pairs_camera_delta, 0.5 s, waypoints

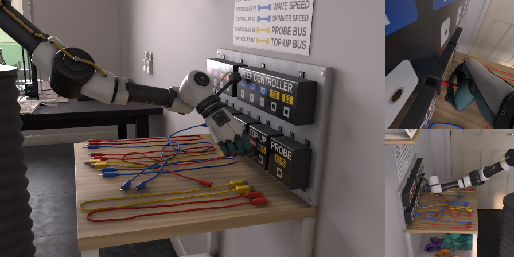R 139 71 992, 45 82 36, 29 26 -92, 0, tips 14 36 106, 18 57 109, 7 45 63, -10 42 56, -22 42 51. Base. Camera 373, 1 -97 -26

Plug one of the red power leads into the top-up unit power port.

position x=+2 y=-2 z=+1 rotation rx=+0.2 ry=-0.3 rz=-0.6 grip=-1 thumb thumb_x=+3 thumb_y=+12 thumb_z=-7 index index_x=+3 index_y=-12 index_z=-8 middle middle_x=+0 middle_y=+0 middle_z=+0 ring ring_x=+0 ring_y=+1 ring_z=+0 little little_x=+0 little_y=+0 little_z=+0 | base forward=+0 left=+0 turn_left=+0.1
